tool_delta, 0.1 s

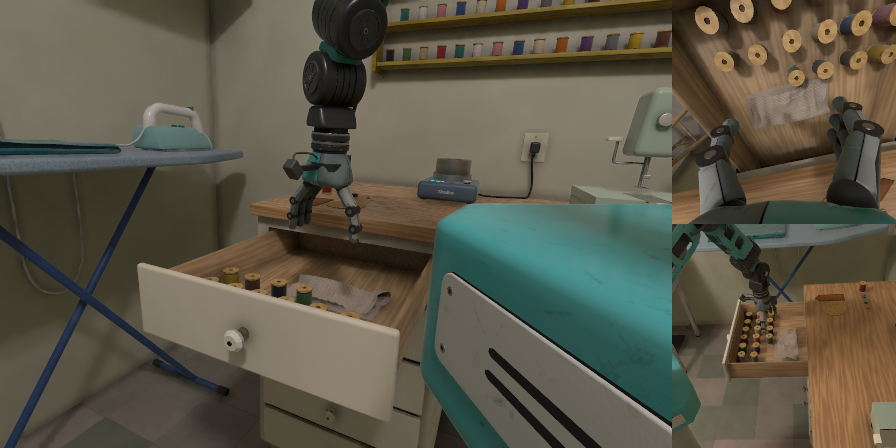R -12 140 555, -2 100 8, -82 -7 56, 96, tips 0 -56 122, 19 55 123, 0 54 123, -19 55 124. Camera 936, 1 24 97, 100 -4 0

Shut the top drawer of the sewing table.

R541484498493494526494t500502500i500496500m500496500r500496500
